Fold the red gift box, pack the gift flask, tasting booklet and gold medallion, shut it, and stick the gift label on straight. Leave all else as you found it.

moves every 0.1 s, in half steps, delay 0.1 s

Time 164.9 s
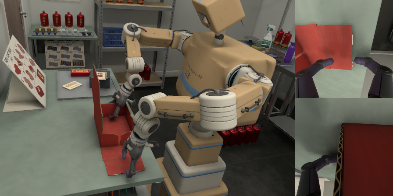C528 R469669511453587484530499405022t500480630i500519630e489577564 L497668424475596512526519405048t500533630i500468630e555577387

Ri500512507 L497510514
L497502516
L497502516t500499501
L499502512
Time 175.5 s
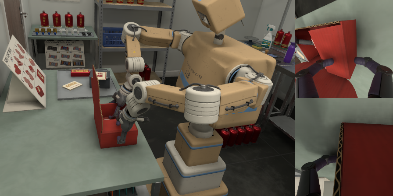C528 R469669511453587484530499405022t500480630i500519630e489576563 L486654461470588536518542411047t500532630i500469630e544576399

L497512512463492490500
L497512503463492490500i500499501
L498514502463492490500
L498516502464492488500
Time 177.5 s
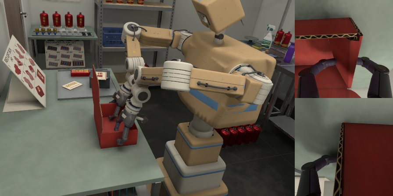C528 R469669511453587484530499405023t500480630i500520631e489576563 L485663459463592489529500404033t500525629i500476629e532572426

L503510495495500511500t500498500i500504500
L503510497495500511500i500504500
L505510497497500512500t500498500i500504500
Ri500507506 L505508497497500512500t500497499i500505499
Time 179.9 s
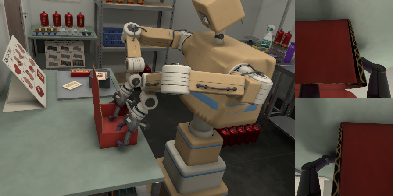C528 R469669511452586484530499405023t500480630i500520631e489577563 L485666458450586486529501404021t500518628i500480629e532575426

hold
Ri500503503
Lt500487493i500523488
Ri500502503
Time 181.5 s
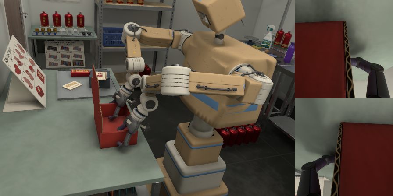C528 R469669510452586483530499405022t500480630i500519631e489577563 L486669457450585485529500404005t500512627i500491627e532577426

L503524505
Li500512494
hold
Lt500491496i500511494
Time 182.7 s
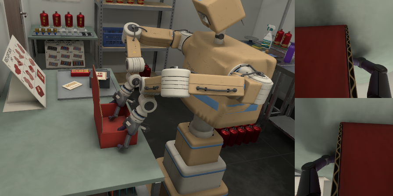C528 R469669510452586483530498405022t500480630i500519631e489577563 L486670457453587486529500404019t500520629i500484629e532578426

Li500497502
hold
Li500497502
hold
Li500496502
hold
Li500495503
R504522501t500494500i500509503 L500512500t500505500i500489503
R504514501t500487500i500518502 L500504498t500513501i500479502
R508498500503502503500i500521502 L504490499497500503500i500477502
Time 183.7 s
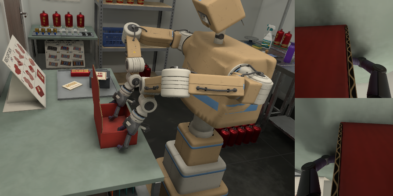C528 R469669511452586484530499405027t500477630i500520630e489577563 L486670457453587486529500404026t500522630i500480630e532577426

R523464505505502495500i500521501 L520456502501500494500i500480501
R538426515507502485500i500515500 L539420507506500483500i500491500
R543400520503500470500i500499499e506424544 L548398507518504475500t500501500i500504499e528426455
R542396524497496460500i500492499 L547396502527506469500t500500499i500508499
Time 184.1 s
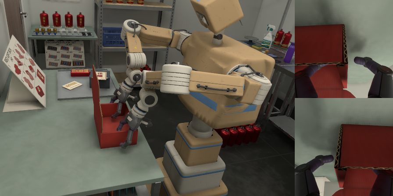C528 R474660512461591487530499405058t500467630i500542632e490566567 L491659458460591489529501404057t500533631i500459631e535567420

R538408539494494464500i500491499 L551412481526506475500i500508500
R538424560494494472500 L561432454520504482500
R539432574494496480500t500500501 L569446438515502489500i500502500
R541434583495496485500t500501500 L575450431510502492500
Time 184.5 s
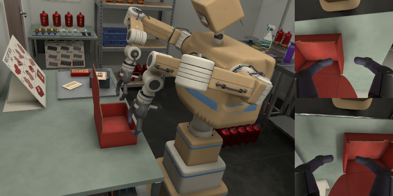C528 R483642522482597481532487406049t500467630i500533630e494557589 L503643452475597506526513404048t500533630i500468631e547559401

R540438587495496485500t500501500i500499500 L575452429510502494500
R537444582495498487500t500500499 L575454429510500494500e595486421
R526464551498498491500 L573456428510500492500e599490432
R511486517 L568460435508502492500e598484448
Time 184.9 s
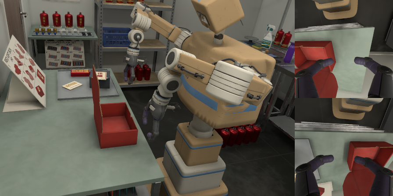C528 R491630539491597476532480407048t500468630i500532630e502555608 L518633437478597513526518405048t500533630i500468631e567556384

L543474456
R500498500500500498500 L518488484
L504496501500500498500
hold
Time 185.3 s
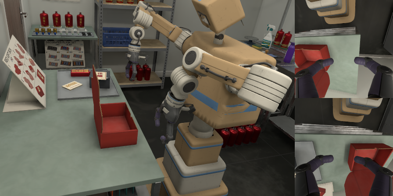C528 R491629539493597476533480408048t500467630i500532630e502555609 L525629429481597516526521406048t500533630i500468631e576554380

B500499501
R504498501 B500494510
B499485527
B499476544
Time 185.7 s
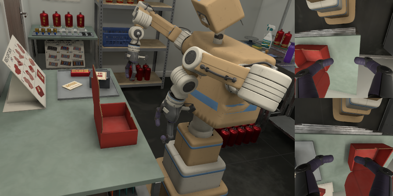C528 R490629539493597476535480408048t500467630i500532630e498555608 L527629430481597516528521406048t500533630i500468631e580554383

B500469556
B500467561
B500468559
B499473548
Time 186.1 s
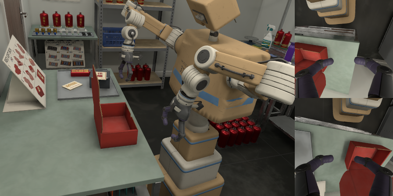C528 R483629535497597475549480415048t500467630i500532630e478555604 L536629433478597512543521412048t500533630i500468631e597554395

B499483531
hold
hold
hold
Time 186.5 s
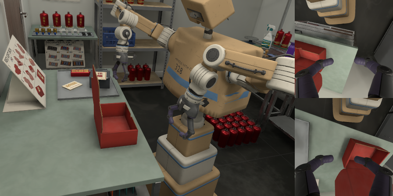C528 R479629533499597475555480419048t500467630i500532630e472555602 L541629436478597510550520416048t500533630i500468631e602554400

hold
hold
hold
hold
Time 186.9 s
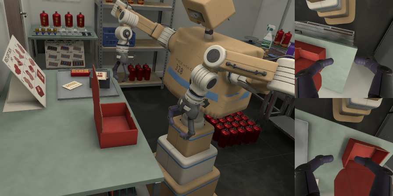C528 R480629533499597475555480419048t500467630i500532630e473555602 L541629435478597510550521416048t500533630i500468631e602554400

hold
R502452502474502496500t500498505i500509512
R501406506450506493500t500492513i500510515
R501384513439508490500t500488515
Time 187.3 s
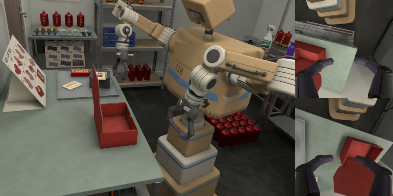C528 R479620532500591459553465423059t500464636i500540641e476558615 L541629435478597511549521416048t500533630i500468631e602554400

R502386511439506490500i500506506
R492392510442506493500t500495504
R476402517449508501500
R449434534467512511500
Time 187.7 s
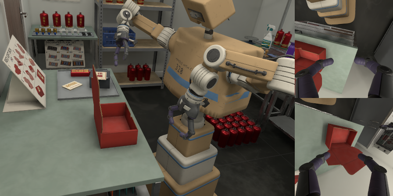C528 R477597535499567426548435441075t500455646i500546647e488571637 L541629435478597511550521416048t500533630i500468631e602554400

R426466549485516521500t500499500
R414488557498518526500t500499500
R411496558504518530500
R408498562505520532500
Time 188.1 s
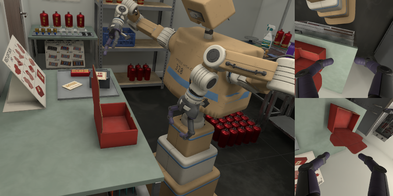C528 R459593546479561423552440439076t500454646i500546647e493576643 L541629435478597511550521416048t500533630i500468631e602554400

R411500566506520530500
R422500573508520528500
R428498582510522531500
R447498593510520529500e529532519
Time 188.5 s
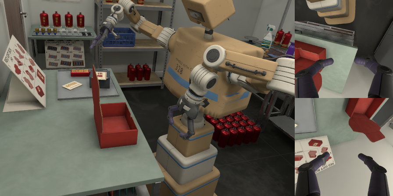C528 R441593562456557431554455429076t500454646i500546647e498581647 L541629435478597510550521416048t500533630i500468631e602554400

R463498602511520525500e535540518
R478498606510518521500e540538521
R486498610512518519500e554522526
R483500611514520520500e557508527
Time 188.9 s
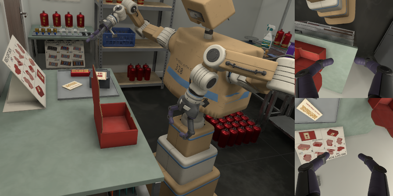C528 R434593585439553441550468420076t500454646i500546647e508589652 L541629435478597510550521416048t500533630i500468631e602554400

R478498610516520520500e556502523
R468496606518520518500e547488519
R459498602520520519500e541476517
R450498597521520517500
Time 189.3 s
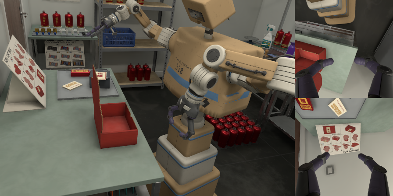C528 R427593608425551457542486410076t500454646i500546647e519587656 L541629435478597510550521416048t500533630i500468631e602555400

R447498593521520517500
R446510586522520513500
R452528575521520505500
R469560548517514489500
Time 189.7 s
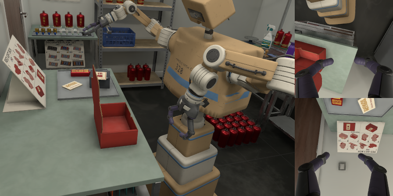C528 R416596628417550476530503405076t500454646i500546647e520585656 L541629436478597510550521416048t500533630i500468631e602554400

R485590521512510474500
R495604505508510465500
R498608498506508462500e450494485
R500608498506508462500
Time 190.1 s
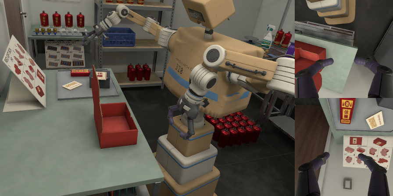C528 R413618631429569484525503403076t500454646i500546647e513583654 L541629435478597510550521416048t500533630i500468631e602554400

R500606498507506461500
R502610498507506459500
R501600496506506464500
R502560498503504478500
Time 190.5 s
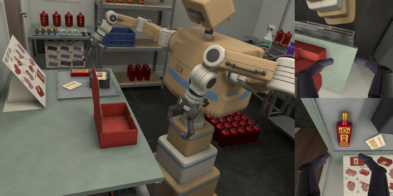C528 R413642631451586489521500402076t500454646i500546647e500582648 L540629435478597510550520416048t500533630i500468631e602554400

R504520499502502492500
hold
hold
hold
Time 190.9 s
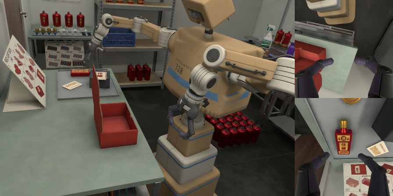C528 R414645631454588490520500402076t500454646i500546647e498582647 L541629435478597510550521416048t500533630i500468631e602554400

hold
R500496498 L502498498
R501494496 L505498497
R503494497
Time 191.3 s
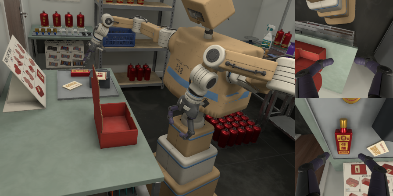C528 R413645630454588490520500402076t500454646i500546647e498582646 L541629435478597510550521416048t500533630i500468631e602555400

hold
hold
hold
R488530497500498500500
R475562494500496500500
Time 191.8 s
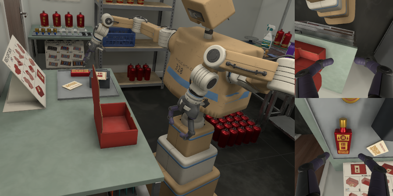C528 R413645630454588490520500402076t500454646i500546647e497582646 L541629435478597510550521416048t500533630i500468631e602555400

R469576493500494500500
R470572495
R484556498
R496540499502498502500
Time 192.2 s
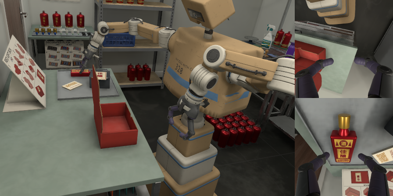C528 R406662629455589489523499403076t500454646i500546647e491585641 L541629435478597510550520416048t500533630i500468631e602555400

R502522498
hold
hold
hold
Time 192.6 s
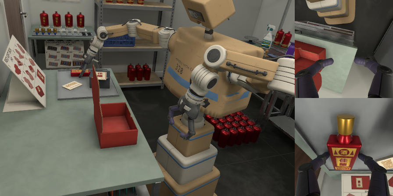C528 R406665629454588488524500403075t500454646i500546646e490586640 L541629435478597510550521416048t500533630i500468631e602555400

Rt500507494i500488486
Rt500511489
Rt500513485i500488486
Rt500510490i500498499
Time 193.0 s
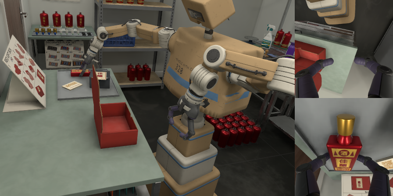C528 R406666629454588489524500403055t500462638i500535635e490586640 L541629435478597510550520416048t500533630i500468631e602555400

Rt500508499i500495500
Rt500508506i500482497
Rt500514503i500469488
Rt500518498i500468486
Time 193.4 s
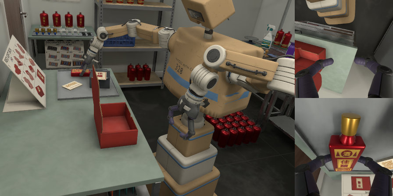C528 R406666629454588489524500403053t500464639i500533635e490586640 L541629435478597510550521416048t500533630i500468631e602555400

Rt500522493i500472484
Rt500524488i500475485
Rt500525487i500476487
hold
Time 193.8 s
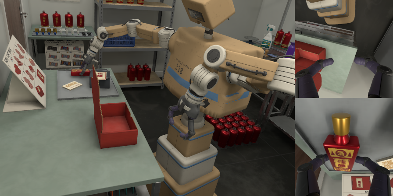C528 R406666629454588489524500403051t500463639i500530631e490586640 L541629435478597510550520416048t500533630i500468631e602555400

hold
Rt500522490
hold
R504494501 L504498499
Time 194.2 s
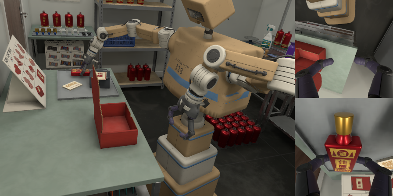C528 R406666629454588489524500403051t500464637i500532631e490586640 L541629435478597510550521416048t500533630i500468631e602555400

hold
R504494499
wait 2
R504468501
R502438500500496500500t500522492i500474490
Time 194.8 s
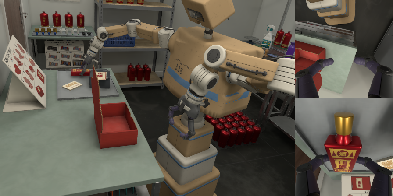C528 R406665629454588489524500403051t500464637i500532631e491585641 L541629435478597510550520416048t500533630i500468631e603555400

R502408500500490500500
R505392497500486500500
R515394479500480500500
R528414457500476500500
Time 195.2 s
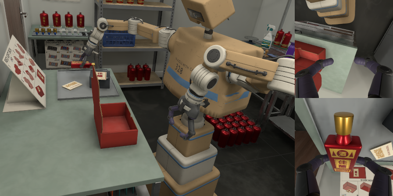C528 R407646629455588485531500405051t500464637i500531631e492582642 L541629435478597510550520416048t500533630i500468631e603555400

R544446432500476498500
R556476414500476498500
R564490404498474500500
R565494400498474500500
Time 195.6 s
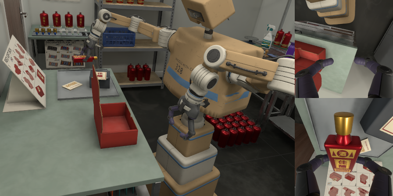C528 R416637614458588478547501412051t500464637i500531631e496581645 L541629435478597510550520416048t500533630i500468631e603555400

R565496400498476498500
R565498402498476498500
R565498402498474498500
R565496400498474500500t500522491i500475491
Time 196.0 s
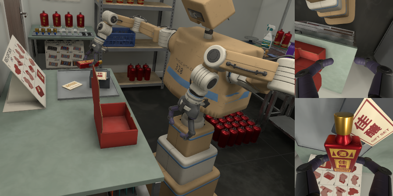C528 R428637593462588471562501421051t500464637i500531631e495581644 L541629435478597510550520416048t500533630i500468631e603555400

R563496401498474500500
R563496401498474498500
R563496401500476498500e461494465 Le498502500
R563496403500476500500
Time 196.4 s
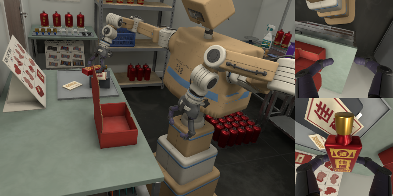C528 R441637572469588465575500434051t500464637i500532631e489581639 L541629435478597510550520416048t500533630i500468631e602555400

R563494403498474500500
R563496401498474498500
R561496401500474500500
R559496402500474500500
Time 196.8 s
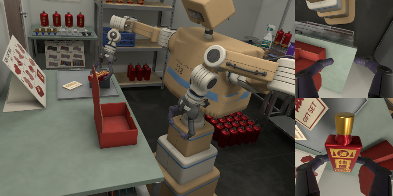C528 R453637550475588460585500448051t500464637i500532631e479579627 L541629435478597510550520416048t500533630i500468631e602555400

R557496402498470498500e455490418
R555496400498468498500e460486413
R551496399498468500500e467476411 L504498501
R547496398500466500500e470484403
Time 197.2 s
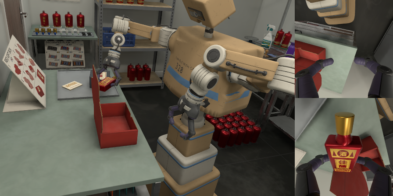C528 R465638529485588456595500468051t500464637i500532631e470576609 L541629435478597510550520416048t500533630i500468631e603555400

R545492397500464502500e477486399
R547496398500464500500
R545496397498464500500
R543496397498464500500
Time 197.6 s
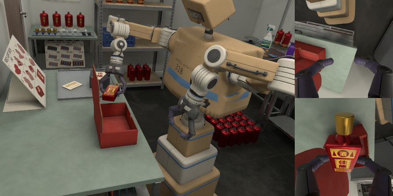C528 R474637506497589454600500493051t500464637i500532631e466574588 L541629435478597510550521416048t500533630i500468631e603555400

R543496397498464502500
R545498399498464502500
R540512413500468500500
R530522431498476500500
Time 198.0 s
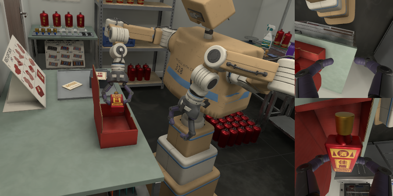C528 R484638484510588454598500520051t500464637i500532631e468574566 L541629435478597510550521416048t500533630i500468631e603555400

R517516463498486502500
R504504491
R499498504
hold
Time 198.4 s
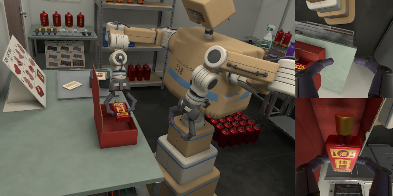C528 R487641477513588455596500529051t500464637i500532631e470576561 L541629435478597511550521416048t500533630i500468631e603555400

hold
hold
R499498504 L499496504
R499498506t500523491i500475492 L499496506
R499498506
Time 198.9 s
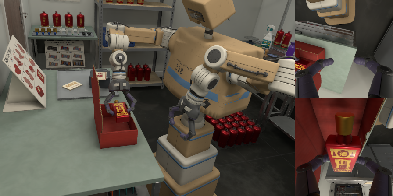C528 R486642477513588455596500528051t500464637i500532631e469576562 L541629435478597511550521416048t500533630i500468631e602554400

hold
Ri500473490
hold
R497506503
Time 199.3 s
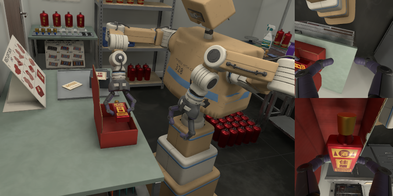C528 R486642477513588455596500528051t500465637i500533632e469576562 L541629435478597511550521416048t500533630i500468631e602554400

R487542501e498518498
R480578498
R484594498
R492594500
